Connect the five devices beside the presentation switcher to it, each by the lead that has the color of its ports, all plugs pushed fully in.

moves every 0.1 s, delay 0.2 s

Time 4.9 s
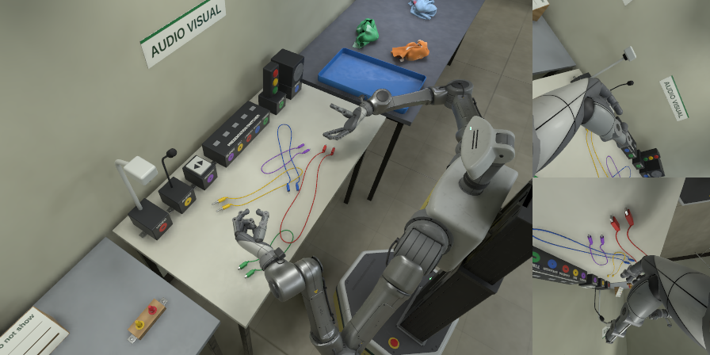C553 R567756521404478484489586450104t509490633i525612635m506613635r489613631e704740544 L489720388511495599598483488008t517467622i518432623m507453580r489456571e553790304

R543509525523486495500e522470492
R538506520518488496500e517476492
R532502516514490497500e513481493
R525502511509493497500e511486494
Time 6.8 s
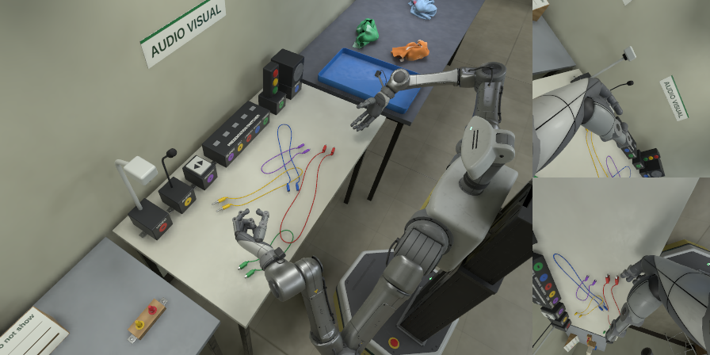C553 R597764536415508448507600504104t509490633i525612635m506613635r489613631e721718538 L489720388511495599598483488008t517467622i518432623m507453580r489456571e553790304

L499496505497500509500
L498495507496500512500
L498495509495499515500
L497493511494499519500
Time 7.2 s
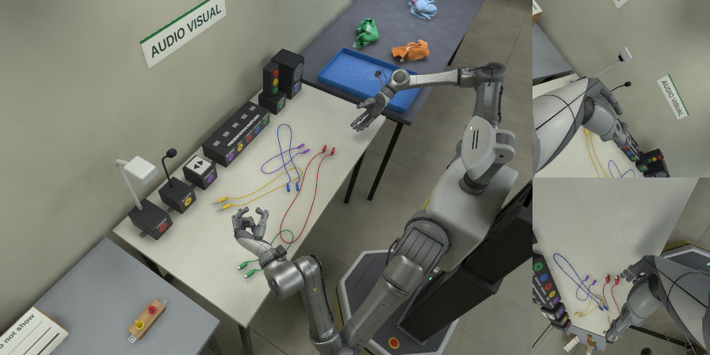C553 R597764536415508448507600504104t509490633i525612635m506613635r489613631e721718538 L488719390511499599599491489008t517467622i518432623m507453580r489456571e552790305

L497492514493499522500e489500512
L496491516491498525500e486499514
L496491518490497529500e486499514
L496490519489497532500e486497513
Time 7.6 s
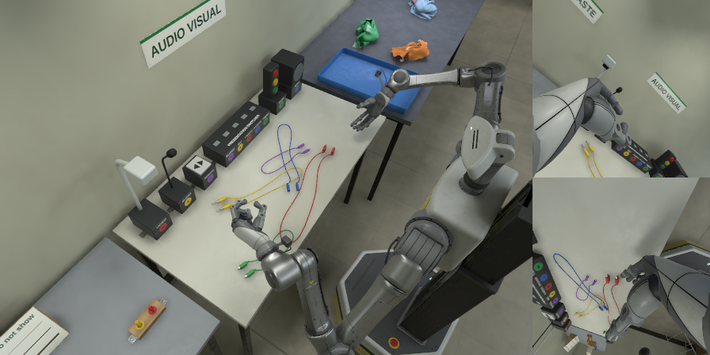C553 R597764536415508448507600504104t509490633i525612635m506613635r489613631e721718538 L486717395509511599598518489008t517467622i518432623m507453580r489456571e549789307

L496488521487496534500e484496515
L496486523486495538500e483495517
L496485525485494541500e483495517
L496484525485493543500e483494518
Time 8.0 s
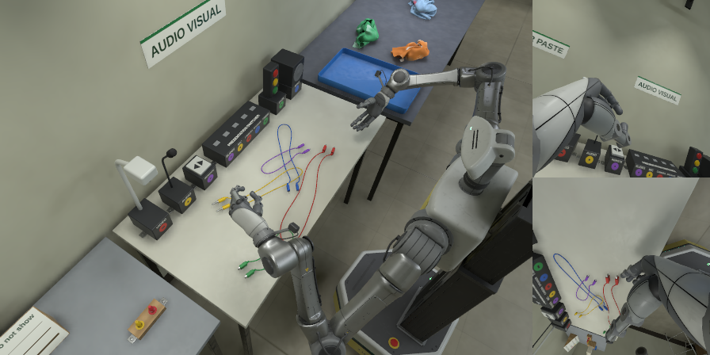C553 R597764536415508448507600504104t509490633i525612635m506613635r489613631e721718538 L484714403495528596580558487008t517467622i518432623m507453580r489456571e543788313

L497482526484491546500e482493518
L497481526482489548500e482492518
L498480527481486551500e482490518
L497480526480484553500e483489517
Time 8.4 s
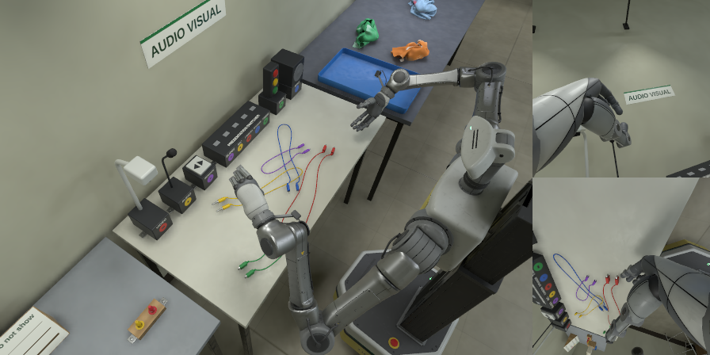C553 R597764536415508448507600504104t509490633i525612635m506613635r489613631e721718538 L481708414463535586533591477008t517467622i518432623m507453580r489456571e536785319

L497482525478482555500e484487514
L497483524475479557500e485485511
L498486523473477558500e486483508
L498490522471474560500e488482504
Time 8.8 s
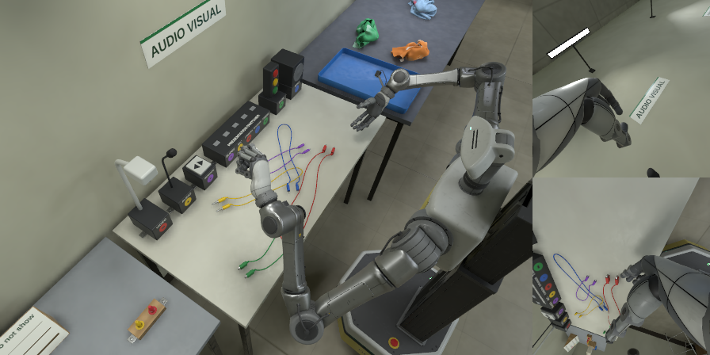C553 R597764536415508448507600504104t509490633i525612635m506613635r489613631e721718537 L478699424424514564472582450008t517467622i518432623m507453580r489456571e529780326

L500495522468473562500e490482500
L504500523466472564500e491481498
L510505525464473566500e492480496
L517511530463475568500e492479496
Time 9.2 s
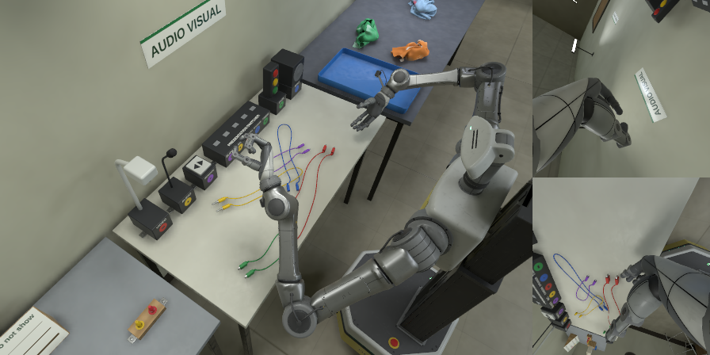C553 R597764536415508448507600504104t509490633i525612635m506613635r489613631e721718537 L477694433416461538454515413008t517467622i518432623m507453580r489456571e524773328

L525518538463478571500
L535527550464483574500
L546536563467492574500
L557544574470501570500
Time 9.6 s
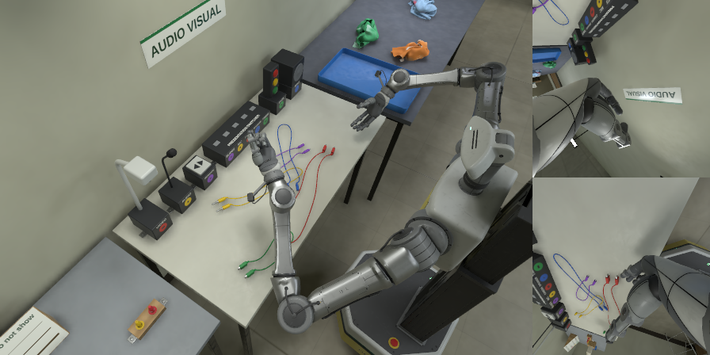C553 R597764536415508448507600504104t509490633i525612635m506613635r489613631e721718537 L487698447467418547509447416008t517467622i518432623m507453580r489456571e520765327

L564547579474510563500
L565548577477515554500
L561548569478517547500
L555549559479517543500
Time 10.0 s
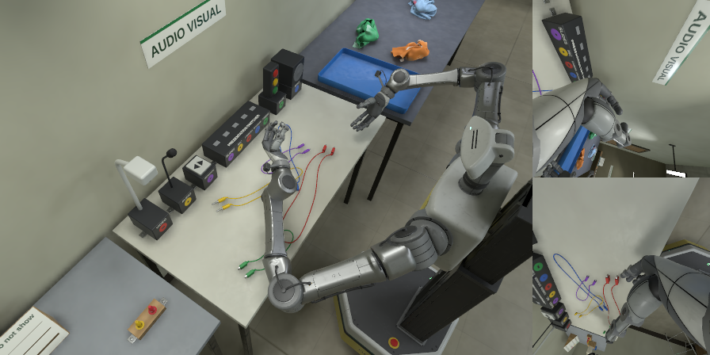C553 R597764536415508448507600504104t509490633i525612635m506613635r489613631e721718537 L514717478540445573559454434008t517467622i518432623m507453580r489456571e514759340

L547550550480516541500e489470553
L538552541480515540500e493471551
L528550533481513538500
L518547526482511536500
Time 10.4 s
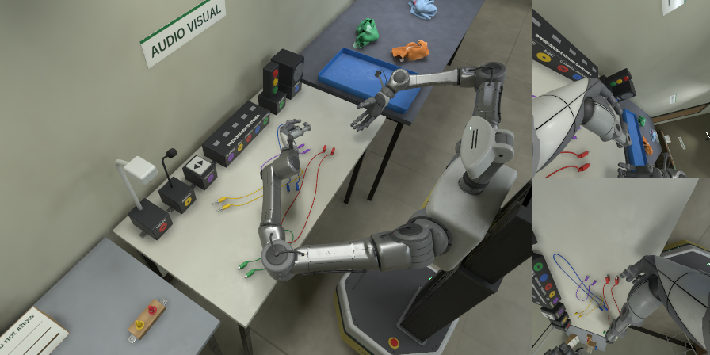C553 R597764536415508448507600504104t509490633i525612635m506613635r489613631e722718537 L537741501574501568566475429008t517467622i518432623m507453580r489456571e509750362

L510543519483510533500
L502537514485509531500
L496531509487507528500
L493525506488506524500
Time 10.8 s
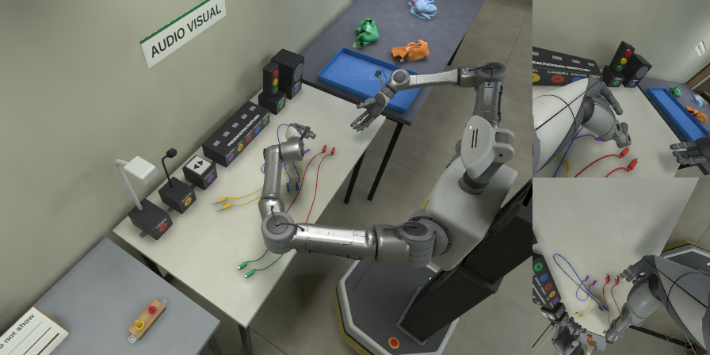C553 R597764536415508448507600504104t509490633i525612635m506613635r489613631e722718537 L543763511570551549562490422008t517467622i518432623m507453580r489456571e508739379

L491519504490504521500
L490514503492503517500
L491509501494502513500
L494505500495502508500
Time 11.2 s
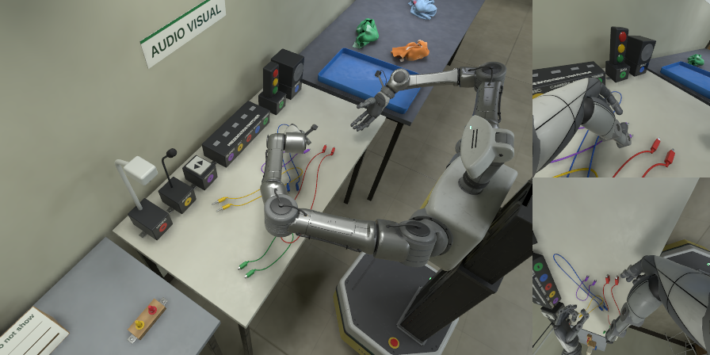C553 R597764536415508448507600504104t509490633i525612635m506613635r489613631e722718537 L539774513552578535558498418008t517467622i518432623m507453580r489456571e510730389

L498502499497501505500
hold
hold
hold
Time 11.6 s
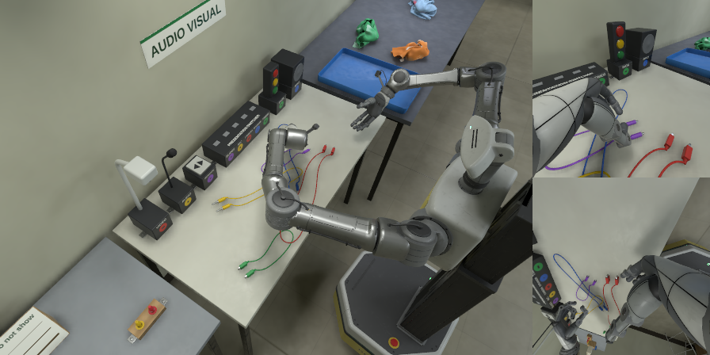C553 R597764536415508448507600504104t509490633i525612635m506613635r489613631e722718537 L537777514544585529556500417008t517467622i518432623m507453580r489456571e511726393

hold
L500499499
L499499498
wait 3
L504508500t500502500i500498500
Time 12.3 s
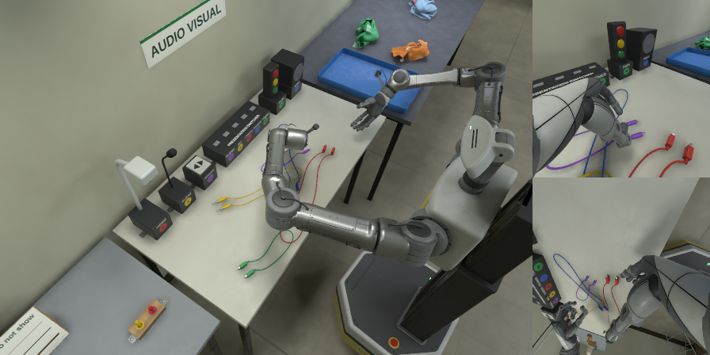C553 R597764536415508448507600504104t509490633i525612635m506613635r489613631e722718537 L536777513544585529556500417008t517467622i518432623m507453580r489456571e511726392

L508518503
L512528505500500501500
L514532507
L515534506500499501500
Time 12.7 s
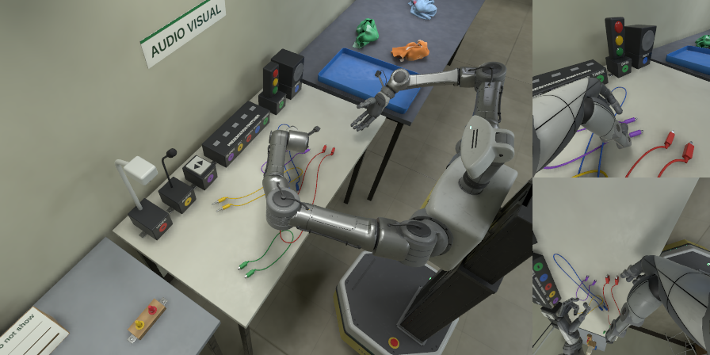C553 R597764536415508448507600504104t509490633i525612635m506613635r489613631e722718537 L538782515544585529556500417011t517469622i518430623m507453580r489456571e511728394

L513532506500499501500
L509528503
L505522501
L502516500
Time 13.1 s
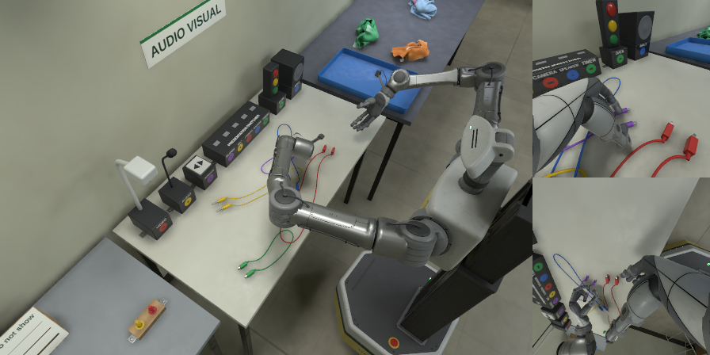C553 R597764536415508448507600504104t509490633i525612635m506613635r489613631e722718537 L544796517542586529556500417011t517469622i518430623m507453580r489456571e513734399

L501512499
L501507498
L500504498i499498501
hold
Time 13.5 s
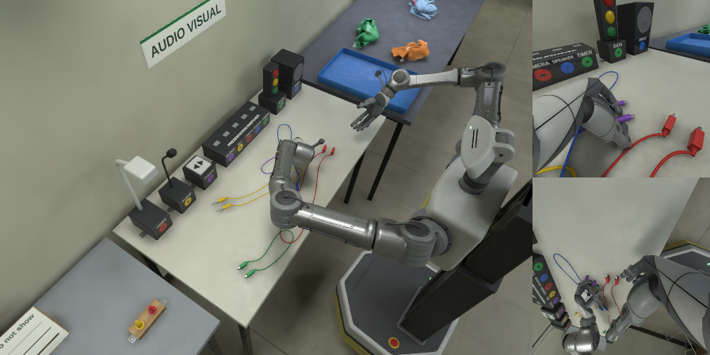C553 R598764536415508448507600504104t509490633i525612635m506613635r489613631e722718537 L545802518542586530556501417010t517469622i519432622m507453580r489456571e514738400

Li499498501
Lt500500501
Lt500498501i500502501
L499501498t500497501i500504501
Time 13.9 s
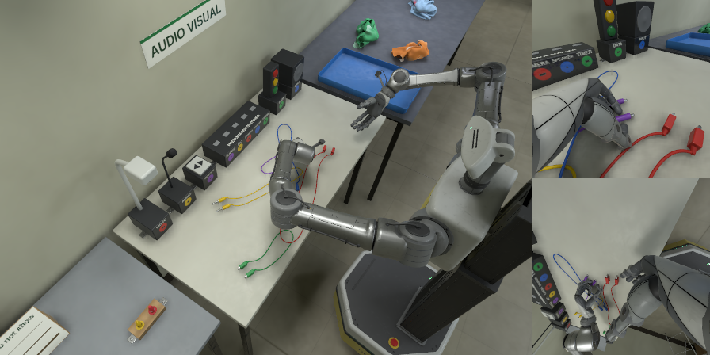C553 R597764536415508448507600504104t509490633i525612635m506613635r489613631e721718537 L545802518542586529556501417011t517469621i518431623m507453580r489456571e515738401

L498501498t500496501
L499501498t501496500i501505500
Lt501496500i501505500
Lt500496500i500505500
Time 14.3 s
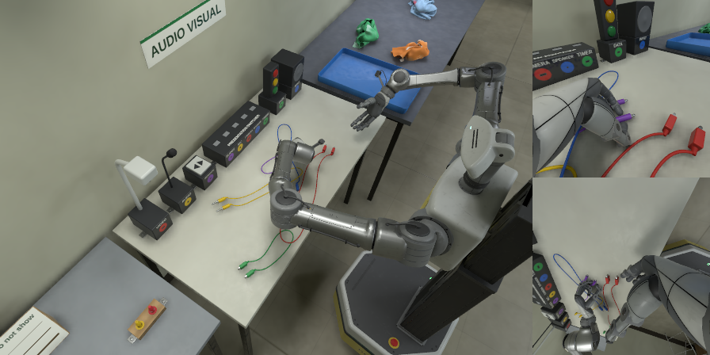C553 R597764536415508448507600504104t509490633i525612635m506613635r489613631e721718537 L544802518542586529556501417006t517466622i518434624m507453580r489456571e514738400

Lt501496501i500504501
Lt500496499i500505498
L500498498t501485494i503515491m500500497r500500498
L500494498t503474487i506524483r500500497
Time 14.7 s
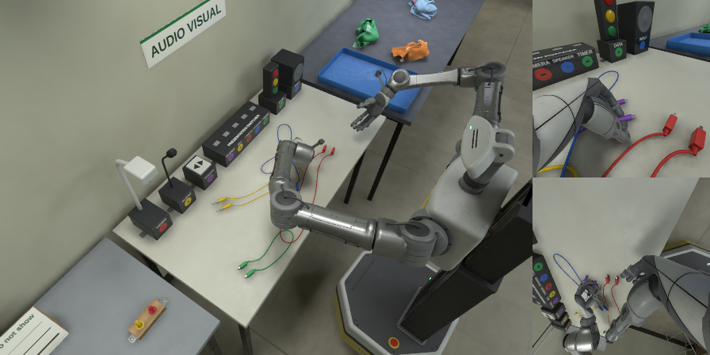C553 R597764536415508448507600504104t509490633i525612635m506613635r489613631e722718537 L544802518542586529557501418000t518462622i519438624m507453580r489456571e514738400

L500486499t503474487i506524483m500500496r500500497
L501479499t502478490i504520488m500500497r500500497
L501474498t501484493i503515492m500500497r500500497e499484501
L501471498t501487495i502512494m500500497r500500497
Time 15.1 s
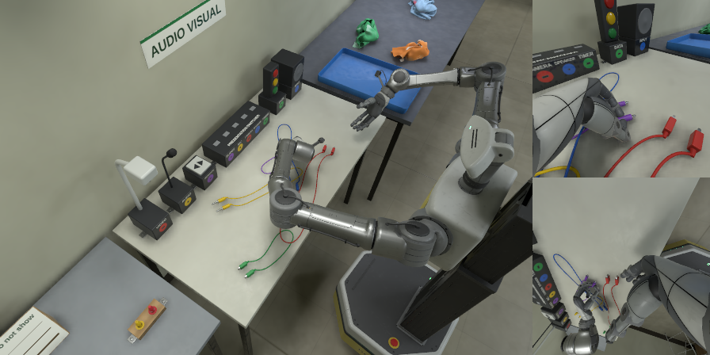C553 R597764536415508448507600504104t509490633i525612635m506613635r489613631e722718537 L544799518542586529557500418000t518461621i519440622m507453576r489456568e514737400

L500475499t501487495m500500497r500499497
L500486499t501487495m500500497r500499497
Lt501487495m500500497r500499497
Lt501487495m500499497r500499497
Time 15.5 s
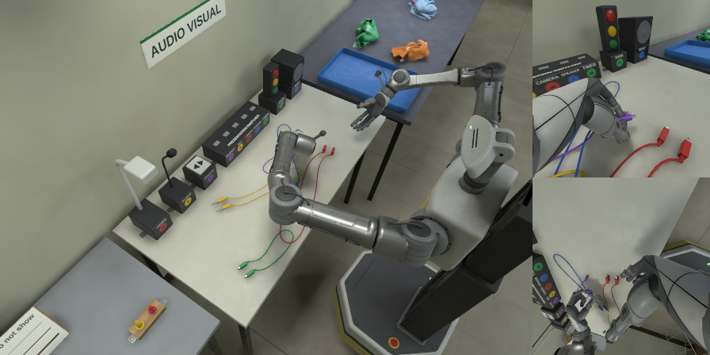C553 R597764536415508448507600504104t509490633i525612635m506613635r489613631e722717537 L544789518542586529557500418000t518461622i519440623m507453572r489455564e513730399

Lt501487495r500499498
Lt501487495m500499498r500499499
Lt501487495m500499499 B501499501
Lt501487495 B507493510
Lt500487495 B517483525
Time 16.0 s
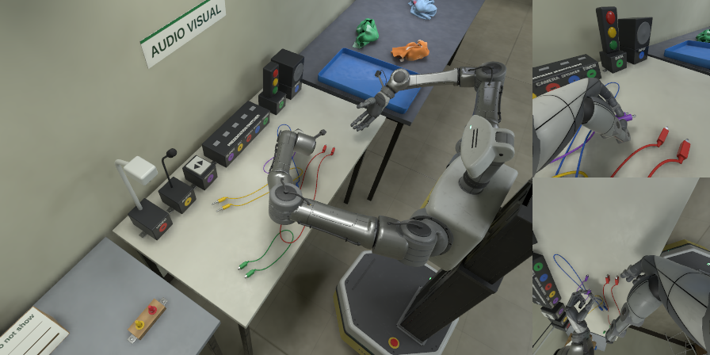C553 R597764536415508448507600504104t509490633i525612635m506613635r489613631e722717537 L544789518542586529557500418000t518461622i519440623m507452568r489454560e513730399

Lt500487495 B526474538
Lt500487495 B528472541
Lt500487495 B522477533
Lt500487495 B511488517
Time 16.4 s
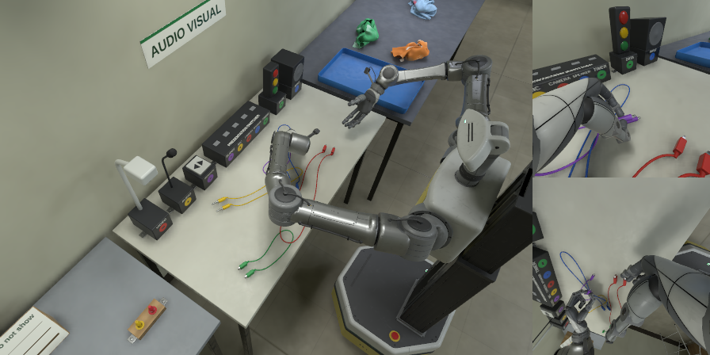C553 R586764541419508442507600504104t509490633i525612635m506613635r489613631e712718549 L534789519540586532563500422000t518461622i519440623m507451568r489454560e513730399

Lt500487495
Lt500487495
Lt500487495
Lt500487495
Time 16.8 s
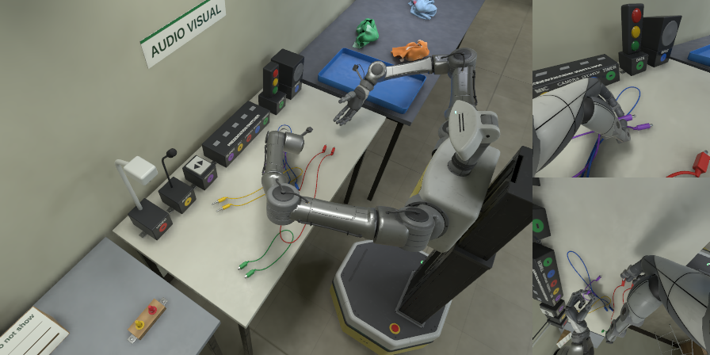C553 R580763544422508438507600505104t509490633i525612635m506613635r489613631e703717561 L529788519538586534566500425000t518461622i519440623m507451568r489454560e512730398

Lt500487495
Lt500487495
Lt500487495
R501498498 Lt500487495
